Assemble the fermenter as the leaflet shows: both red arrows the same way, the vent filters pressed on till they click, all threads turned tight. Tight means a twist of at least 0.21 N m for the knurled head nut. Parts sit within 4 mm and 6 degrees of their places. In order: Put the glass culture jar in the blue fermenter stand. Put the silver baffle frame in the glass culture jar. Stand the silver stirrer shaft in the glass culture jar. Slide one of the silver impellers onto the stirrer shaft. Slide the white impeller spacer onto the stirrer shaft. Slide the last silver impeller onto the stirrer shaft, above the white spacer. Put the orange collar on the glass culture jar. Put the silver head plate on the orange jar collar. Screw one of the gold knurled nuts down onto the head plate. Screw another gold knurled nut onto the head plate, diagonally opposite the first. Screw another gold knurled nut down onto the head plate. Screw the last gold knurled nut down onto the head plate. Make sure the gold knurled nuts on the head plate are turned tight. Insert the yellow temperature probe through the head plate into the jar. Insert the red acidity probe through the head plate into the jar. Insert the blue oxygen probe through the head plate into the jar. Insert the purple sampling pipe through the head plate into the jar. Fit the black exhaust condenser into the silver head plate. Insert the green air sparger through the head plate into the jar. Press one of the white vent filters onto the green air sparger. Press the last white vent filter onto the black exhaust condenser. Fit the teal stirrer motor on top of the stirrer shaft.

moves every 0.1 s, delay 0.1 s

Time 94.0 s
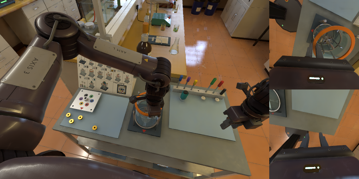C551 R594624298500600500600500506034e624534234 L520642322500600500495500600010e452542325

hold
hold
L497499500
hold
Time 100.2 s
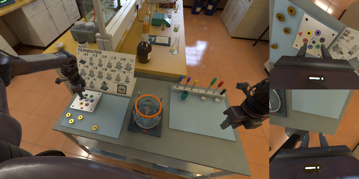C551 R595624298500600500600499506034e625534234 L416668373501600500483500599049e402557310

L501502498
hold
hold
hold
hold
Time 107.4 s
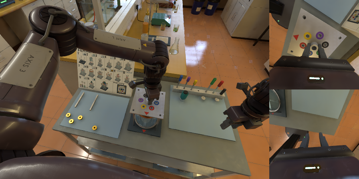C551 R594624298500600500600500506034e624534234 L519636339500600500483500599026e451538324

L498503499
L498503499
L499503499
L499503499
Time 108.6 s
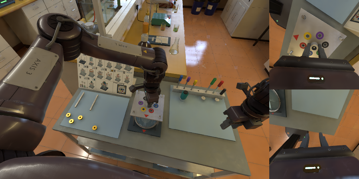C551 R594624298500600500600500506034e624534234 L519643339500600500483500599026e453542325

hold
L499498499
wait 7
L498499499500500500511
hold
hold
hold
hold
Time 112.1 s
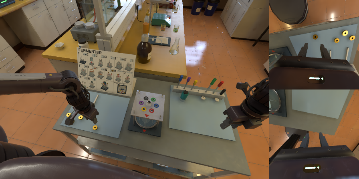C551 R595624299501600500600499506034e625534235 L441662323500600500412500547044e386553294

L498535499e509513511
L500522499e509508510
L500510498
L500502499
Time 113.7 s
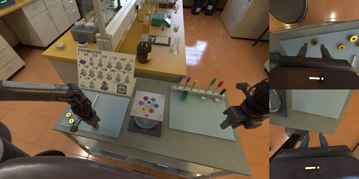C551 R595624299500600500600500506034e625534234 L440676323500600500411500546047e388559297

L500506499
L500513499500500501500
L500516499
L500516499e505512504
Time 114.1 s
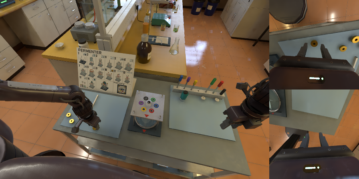C551 R595624299500600500600500506034e625534234 L440680323499600500411500546047e390560299

L500514499
L499510499
L500505499
hold
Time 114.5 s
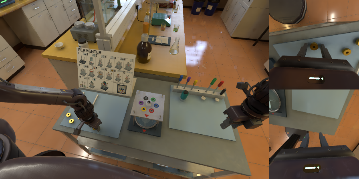C551 R595623298500600500600500506034e625534234 L440686323499600500411499546047e392563300

hold
L500499499500500500460
L500499499500500500460
L500499499500500500460
hold
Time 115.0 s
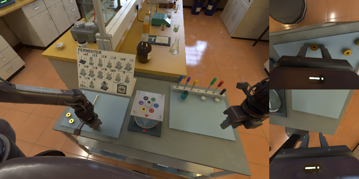C551 R595623299500600500600500506034e625534234 L440686323499600500411500546040e392564300

L500499499500500500468
hold
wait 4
L500490500
L501479500
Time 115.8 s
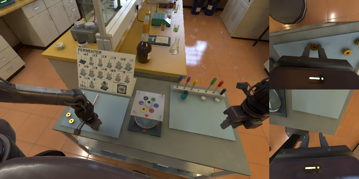C551 R595623298500600500600500506034e625534234 L440686323499600500411500546026e392564300

L510469500
L521463500
L533460502
L542459502e519492522
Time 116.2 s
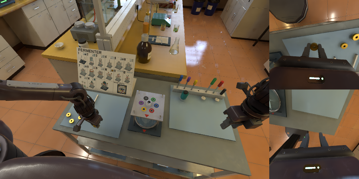C551 R595623299500600500600499506034e625534234 L445673323500600500411500546026e390560299

L545459502e525488527
L545459502
L545459502
L545459502
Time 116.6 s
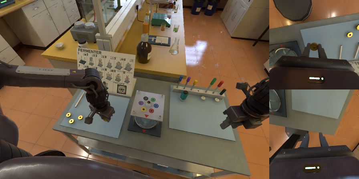C551 R595624299500600500600500506034e625534234 L464655324499600500411499546026e399556309

Re499500503 L545459501e539472524
L545459501e543455521
L544459502e545454515
L541463502e541460508
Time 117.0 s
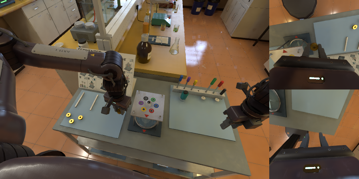C551 R595623298500600500600499506034e625534234 L484637325500600500411500546026e416543319

L532479502e532477505
L520497501
L509509500
L501514500
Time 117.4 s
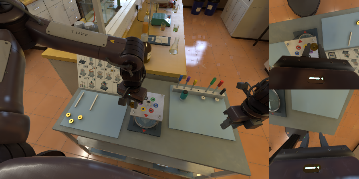C551 R594623298500600500600500506034e624534234 L498627326499600500411499546026e430532322

L499510500
hold
hold
hold
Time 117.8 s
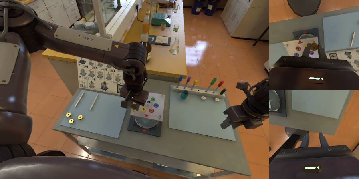C551 R594623298500600500600500506034e625534234 L500632326499600500411500546026e432535322

hold
L498499499
L497499500
hold
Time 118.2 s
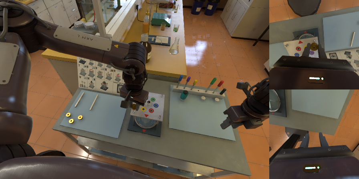C551 R594623298500600500600500506034e624534234 L499631326499600500411499546026e431535322

hold
hold
L499506499
L499512498
L499513498
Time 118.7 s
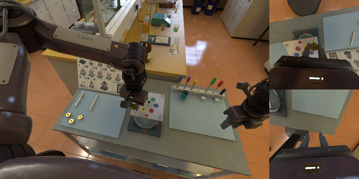C551 R594623298500600500600500506034e625534234 L499633327499600500411499546026e431535322

L499511499
L499506499
hold
hold
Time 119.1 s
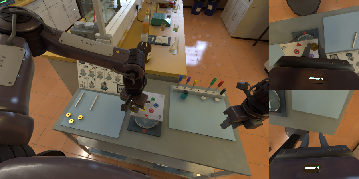C551 R594623298500600500600500506034e624534234 L499637326499600500411499546026e432538323

hold
L499501500
L498504500
L498505499
L499504499
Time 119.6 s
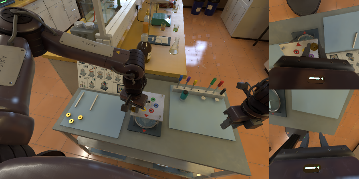C551 R594623298500600500600500506034e625534234 L499638327499600500411499546026e432539323

L500503499
L499504499
L499504499
L499504499
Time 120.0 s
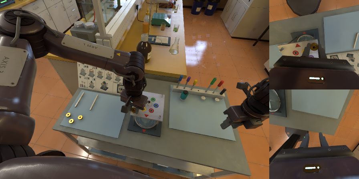C551 R594623298500600500600500506034e624534234 L499640327499600500411499546026e433540323

L499504499
L499504499
hold
hold
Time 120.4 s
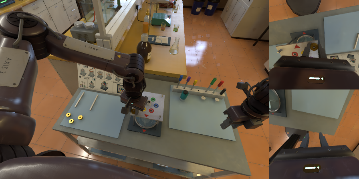C551 R594623298500600500600500506034e625534234 L499642327499600500411500546026e433541324

hold
L499501499500524499500e504493499
L499502499500548499500
L499502499500557499500
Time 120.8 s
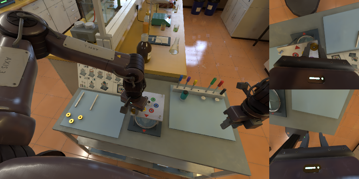C551 R594623298500600500600500506034e625534234 L499642327500600500419500558026e433539324

L499502499500558500500e508490500
L499502499500558500500
L499502499499557500500e511486498
L499502498500557500500
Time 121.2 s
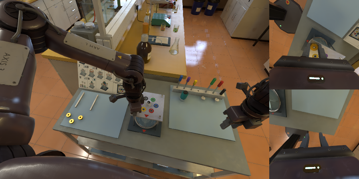C551 R594624299500600500600500506034e625534235 L499643327500600500492500600026e436535323

L499502498500558500500e507494499
L499501499500558500500e504499500
L498501499500558500500e502503501
L498501499500558500500
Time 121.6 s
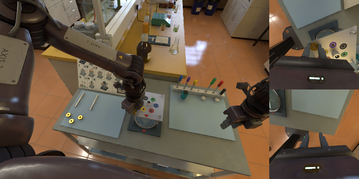C551 R594623298500600500600500506034e624534234 L499642327500600500571500570026e438530322

L498501499500557500500e502502501
L498501499500558500500e502503501
L498501499500558500500e500504501
L498501499500558500500
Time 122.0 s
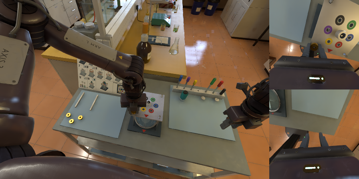C551 R594624298500600500600500506034e624534234 L499643327500600500600500501026e438531322

L498501499500557500500e502501500
L498501499500557500500e501504501
L498501499500558500500e501504501
L498501499500558500500e503500500
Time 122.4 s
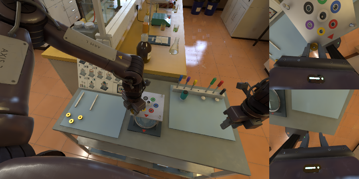C551 R594624298500600500600500506034e624534234 L499643327500600500556500417026e437531322

L499502499500557500500e502502501
L499502499501557500500e502502501
L499502499500558500500e501503501
L499501499500558500500e500503501
